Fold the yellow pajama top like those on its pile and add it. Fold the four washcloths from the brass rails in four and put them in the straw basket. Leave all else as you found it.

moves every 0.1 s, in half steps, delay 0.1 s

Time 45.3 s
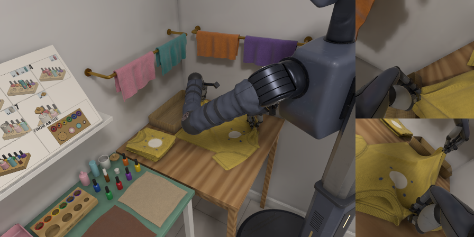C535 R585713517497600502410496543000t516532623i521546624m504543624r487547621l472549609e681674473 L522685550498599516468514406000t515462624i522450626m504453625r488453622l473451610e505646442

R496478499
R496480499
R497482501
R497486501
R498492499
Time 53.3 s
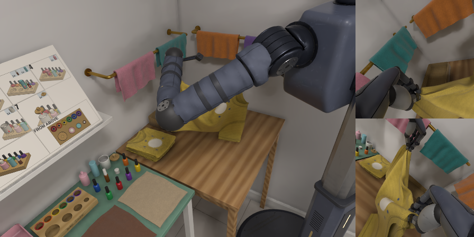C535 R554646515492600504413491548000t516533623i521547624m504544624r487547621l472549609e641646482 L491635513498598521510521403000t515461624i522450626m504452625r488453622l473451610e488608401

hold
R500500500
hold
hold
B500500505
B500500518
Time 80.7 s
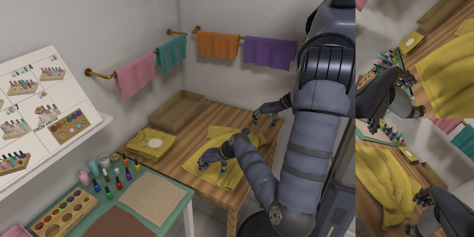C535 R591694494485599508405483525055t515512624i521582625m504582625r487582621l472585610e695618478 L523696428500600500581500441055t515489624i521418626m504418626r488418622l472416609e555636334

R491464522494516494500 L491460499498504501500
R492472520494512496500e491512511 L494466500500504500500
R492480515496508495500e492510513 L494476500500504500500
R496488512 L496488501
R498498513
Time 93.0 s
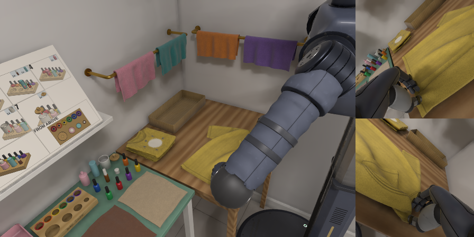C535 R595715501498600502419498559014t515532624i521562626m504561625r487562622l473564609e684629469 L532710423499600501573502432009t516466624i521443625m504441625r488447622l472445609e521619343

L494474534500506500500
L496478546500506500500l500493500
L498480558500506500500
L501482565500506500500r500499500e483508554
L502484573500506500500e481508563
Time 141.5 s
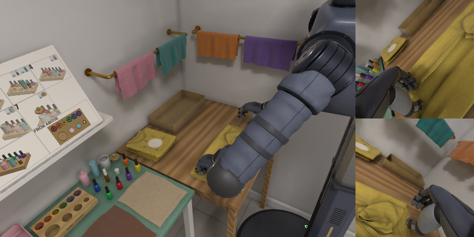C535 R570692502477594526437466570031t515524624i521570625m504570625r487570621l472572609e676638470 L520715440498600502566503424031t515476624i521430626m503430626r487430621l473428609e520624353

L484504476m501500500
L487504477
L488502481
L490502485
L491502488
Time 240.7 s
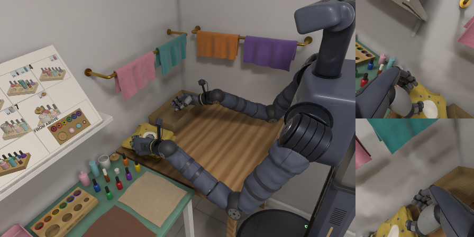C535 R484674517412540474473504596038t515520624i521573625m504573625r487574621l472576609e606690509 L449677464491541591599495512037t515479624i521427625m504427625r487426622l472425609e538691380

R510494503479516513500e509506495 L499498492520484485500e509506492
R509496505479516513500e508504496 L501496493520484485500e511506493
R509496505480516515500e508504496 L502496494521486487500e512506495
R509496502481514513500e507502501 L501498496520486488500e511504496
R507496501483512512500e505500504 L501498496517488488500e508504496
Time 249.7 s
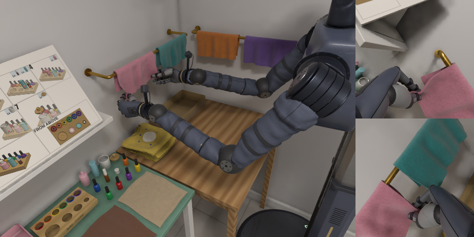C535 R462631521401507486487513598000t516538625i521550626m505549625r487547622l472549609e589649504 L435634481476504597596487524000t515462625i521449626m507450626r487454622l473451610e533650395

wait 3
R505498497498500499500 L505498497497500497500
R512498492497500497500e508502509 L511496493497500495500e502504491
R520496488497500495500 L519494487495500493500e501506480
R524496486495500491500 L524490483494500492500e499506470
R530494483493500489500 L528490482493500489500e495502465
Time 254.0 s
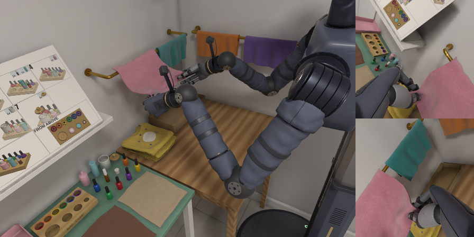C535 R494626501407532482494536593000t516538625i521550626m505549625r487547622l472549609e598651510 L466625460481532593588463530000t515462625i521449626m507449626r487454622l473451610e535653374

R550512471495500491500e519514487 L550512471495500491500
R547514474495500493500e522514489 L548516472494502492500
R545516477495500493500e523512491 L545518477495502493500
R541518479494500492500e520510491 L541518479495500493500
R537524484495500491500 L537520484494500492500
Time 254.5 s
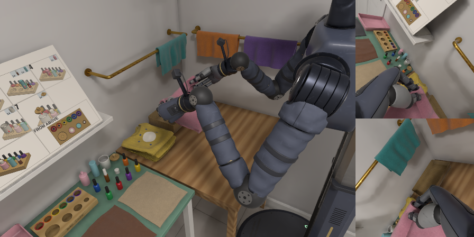C535 R507629494409538480497540591000t516538624i521550626m505549625r487547622l472549609e604655507 L479629453484537591585459532000t515462625i521449626m507449626r487454622l473451610e541656367

R534526487495500491500 L534526487495500491500
R533530488494500492500 L534530490495500491500
R534536490494500492500 L536536491494500492500e526506480
R535540492495500493500e544516484 L535540492494502492500
R534544494496500492500e547516484 L534544494495502491500
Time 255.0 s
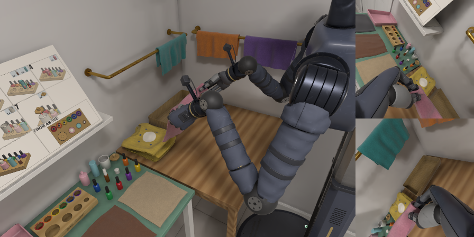C535 R517638490413544478501546589000t515538624i521550626m505549626r487547622l472549609e611658505 L489638449487544589582454535000t515462625i521449626m507449626r487454622l473451610e548658363

R531550497495500491500e550512492 L531550497495500491500
R528552500494500492500e551506501 L528552500494500492500
R526552503495500493500 L526552503495500493500
R522548505495500493500 L522548505495500493500
R517538504497500495500 L517540504497500495500
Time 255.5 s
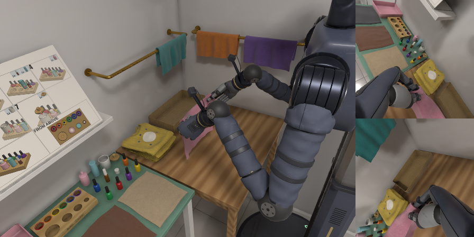C535 R524650489416549476504549587000t515538624i521550626m505549626r487547622l472549609e625660503 L496650448490548587578450536000t515462625i521449626m507449626r487454622l473451610e557660359

R510528503498500496500 L510528503498500496500
R506516502 L504516501
hold
R500500500
hold
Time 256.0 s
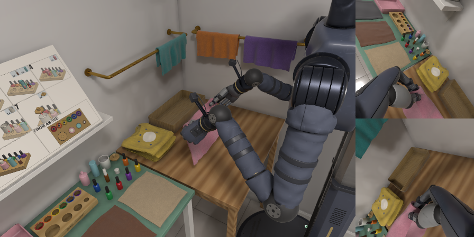C535 R527657490417551475505551586000t515538624i521550626m505549626r487547622l472549609e630661503 L499656449492550586577448537000t515462625i521449626m507449626r487454622l473451610e561661358

hold
hold
E508511
E527536
E552569
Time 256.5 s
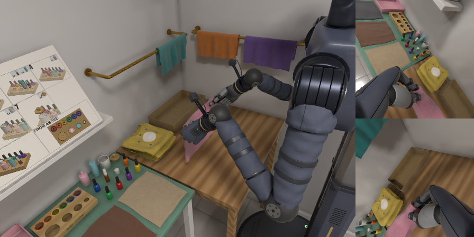C535 R527657490417551475505551586000t515538624i521550626m505549626r487547622l472549609e630661503 L499656449492550586577448537000t515462625i521449626m507449626r487454622l473451610e560661358

E573596
E581607
E573596
E550565
hold
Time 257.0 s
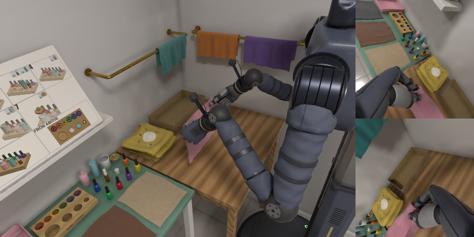C535 R527656490417551475505551586000t515538624i521550626m505549626r487547622l472549609e630661503 L499656449492550586577448537000t515462625i521449626m507449626r487454622l473451610e560661358

hold
hold
hold
hold
hold
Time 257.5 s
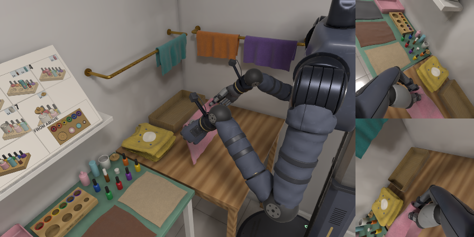C535 R527656490417551475505551586000t515538624i521550626m505549626r487547622l472549609e630661503 L499656449492550586577448537000t515462625i521449626m507449626r487454622l473451610e560661358

hold
hold
hold
hold
hold
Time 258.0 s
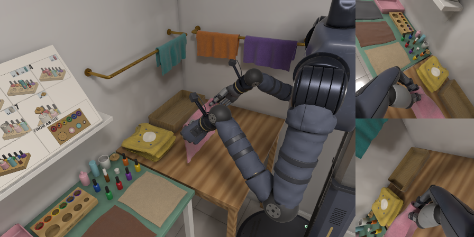C535 R527656490417551475505551586000t515538624i521550626m505549626r487547622l472549609e630661503 L499656449492550586577448537000t515462625i521449626m507449626r487454622l473451610e560661358

hold
hold
hold
hold
hold
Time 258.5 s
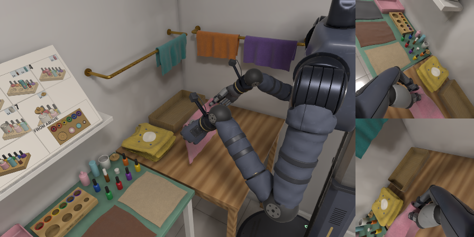C535 R527656490417551475505551586000t515538624i521550626m505549626r487547622l472549609e630661503 L499656449492550586577448537000t515462625i521449626m507449626r487454622l473451610e560661358

hold
hold
hold
hold
hold
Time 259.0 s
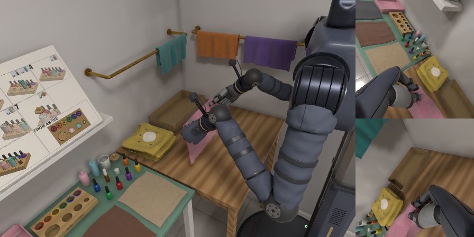C535 R527656490417551475505551586000t515538624i521550626m505549626r487547622l472549609e630661503 L499656449492550586577448537000t515462625i521449626m507449626r487454622l473451610e560661358

hold
hold
hold
hold
hold
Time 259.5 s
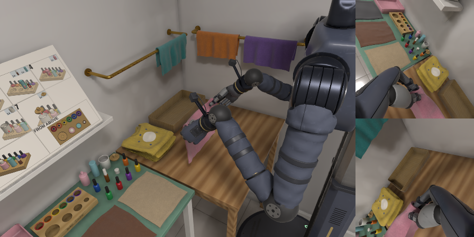C535 R527656490417551475505551586000t515538624i521550626m505549626r487547622l472549609e630661503 L499656449492550586577448537000t515462625i521449626m507449626r487454622l473451610e560661358

hold
hold
hold
hold
hold
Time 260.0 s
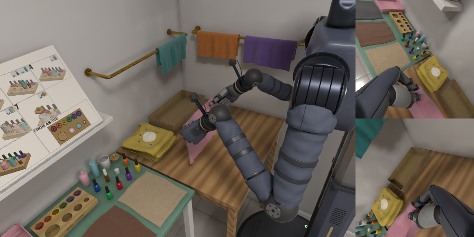C535 R527656490417551475505551586000t515538624i521550626m505549626r487547622l472549609e630661503 L499656449492550586577448537000t515462625i521449626m507449626r487454622l473451610e560661358

hold
hold
hold
R500508500499500498500 L500508500
R500516500 L500516500499500498500
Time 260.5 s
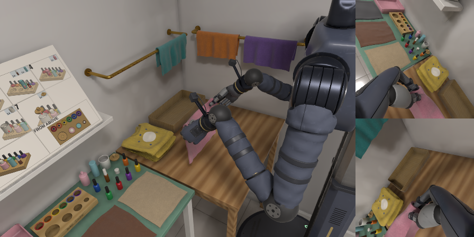C535 R527657490417551475505551586000t515538624i521550626m505549626r487547622l472549609e630661503 L499656449492550586577448537000t515462625i521449626m507449626r487454622l473451610e560661358

R498524501496500497500 L498524501496500497500
R497530504496500497500e509498505 L496530502496500497500
R495536504498500496500e510498506 L495538503498500496500
R495540504497500495500e508498503 L495540504497500495500
R494540505496500495500e505500502 L494540505496500495500
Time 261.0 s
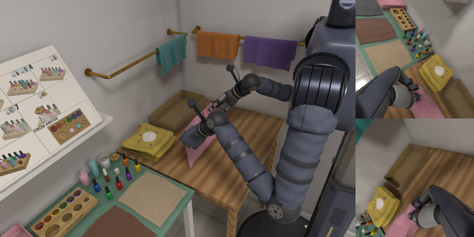C535 R526665491419553474507552585000t515538624i521550626m505549626r487547622l472549609e632661503 L498665449493552585575447538000t515462625i521449626m507449626r487454622l473451610e562661358

R492538506496500495500e503500501 L492536506496500495500
R490536507497500495500 L490534507497500495500
R486532509497500495500 L486532509497500495500
R484530512497500493500 L483532510495500494500e484500512
R478530515495500494500 L479532512495500494500e478498515
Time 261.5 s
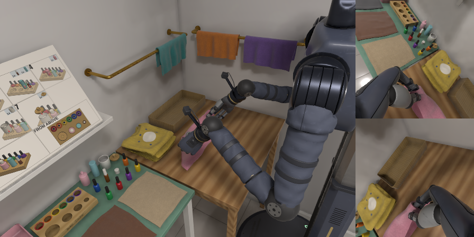C535 R523674492422556472509555583000t515538624i521550626m505549626r487547622l472549609e632661503 L496674451496555583573444540000t514462625i521449626m507449626r487454622l473451610e562661360

R475530517495500494500 L475530517495500494500e478500519
R476530518495500494500 L474528519497500493500e478500524
R474526519497500495500 L474528519497498495500
R474526519497500495500 L471528518496498495500
R471526518495500494500 L471528518495500494500
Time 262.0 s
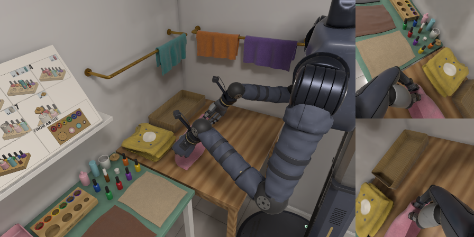C535 R517682497425559470513557581000t515538624i522550626m505549626r487547622l472549609e627660504 L489682456499558581569442542000t514462625i521449626m507449626r487454622l473451610e556661365

R471528518495500494500 L473526517495500494500
R474528519497500493500 L473528517495500494500
R477528517497500493500e474494510 L475528517495500494500
R476528516495500494500 L476528516497500493500
R476528518494500492500 L476528516496500491500
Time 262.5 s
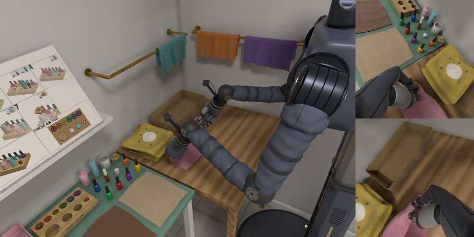C535 R510690502429562468516560579000t515538624i522550626m505549626r487547622l472549609e620659505 L482690460503562579566440545000t514462625i521449626m507449626r487454622l473451610e550660373

R476528518494500492500 L475526517494500492500
R475528517494500492500 L475526517494500492500e471488527
R476526516497500493500t506541476 L477526517495500494500e464484517
R480520514497500493500 L480522514495500494500e460482510
R485516511 L482518509e471486509
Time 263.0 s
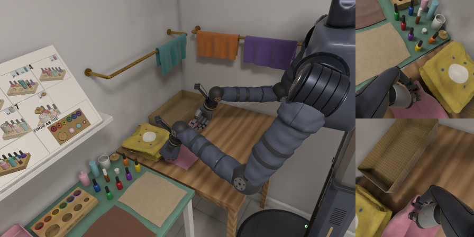C535 R503698506433565464520562576000t515538624i522550626m505549625r487547622l472549609e611657506 L476697465507565576562437548000t514462625i521450626m507449626r487454622l473451610e542657380

R488512508498500496500 L487512506498500496500e485492510
hold
hold
hold
L500500500
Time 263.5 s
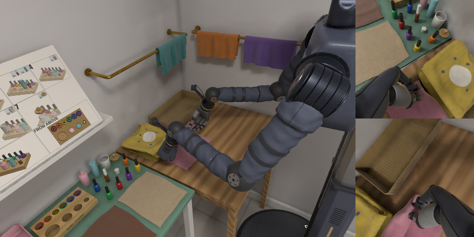C535 R501700507435566463522563575000t515538624i522550626m505549625r487547622l472549609e608656506 L473700466509566575560437548000t514462625i521450626m507449626r487454622l473451610e538655381

R500500500
L500500500
R504500498499500498500 L504500498497500499500
R509502496498500496500 L509502496496498497500
R517504494497500495500 L514502493496498497500
R521504492497502495500 L520504491496500495500
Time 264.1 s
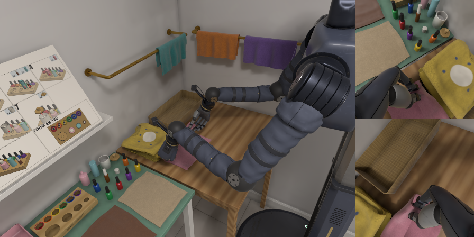C535 R502700507435567463523563575000t515538624i522550626m505549625r487547622l472549609e608656506 L474700466509567574560437550000t514462625i521450626m507449626r487454622l473451610e538655381

R524506491498502492500 L523506487493500495500
R524508491497500490500 L524508486493500495500
R525510488496500491500 L523510487493498495500
R523510489496502491500 L523510489492498493500
R523510489497502490500 L523510489490500494500
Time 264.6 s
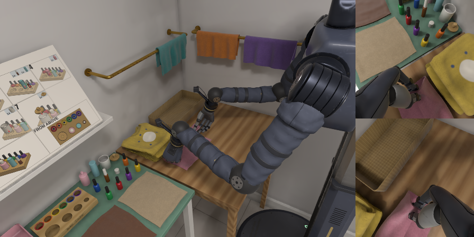C535 R509702504440570462528563573000t515538624i522550626m505549626r487547622l472549609e611658506 L480702462511570570556437554000t514462625i521450626m507449626r487454622l473451610e541657380

R523510489499500489500 L523512489491500495500
R523514489499500489500 L522514490491498495500
R522514490499502489500e503500501 L522514490490498494500
R522516490499502489500 L521514488488500494500
R520516491499502489500 L521516488489500496500
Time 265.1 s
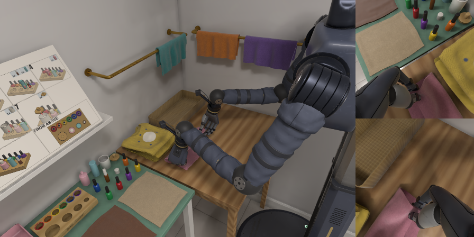C535 R514705502446575462534561572000t515539624i522550626m505549626r487547622l472549609e612658505 L486705460514575565553439559000t514462625i521450626m507449626r487454622l473451610e543658380

R520516491499502489500 L520516491491498495500
R518514491500500491500 L517516490491498495500
R513512494501500493500 L512512492
R509508496500500496500 L508508494495500498500
R505504497
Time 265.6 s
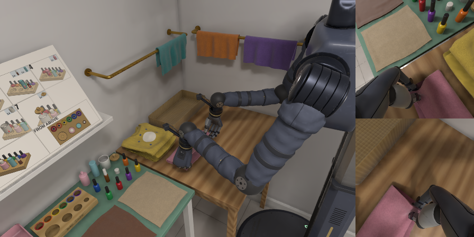C535 R520710499452579462540558571000t515539624i522550626m505549625r487547622l472549609e613659503 L491710457517579559550442565000t514462625i521450626m507449626r487454622l473451610e544658380

hold
L500500500
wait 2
R505502497 L505504496
R509506496 L507506492
R509504496
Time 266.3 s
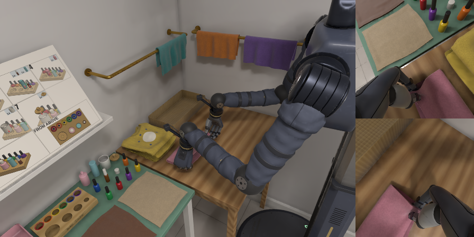C535 R521710498453580462540558571000t515539624i522550626m505549625r487547622l472549609e613659503 L492710456517580557549443565000t514462625i521450626m507449626r487454622l473451610e545658380

R504500500
hold
hold
Rt506540477i496475487m500488493 L498498496t507456474i497526486r500499500
R502498504t504529485i498485492m499496496r500506501l499505501 L497498495t505468483i498516492m498506495r500494500l499495500
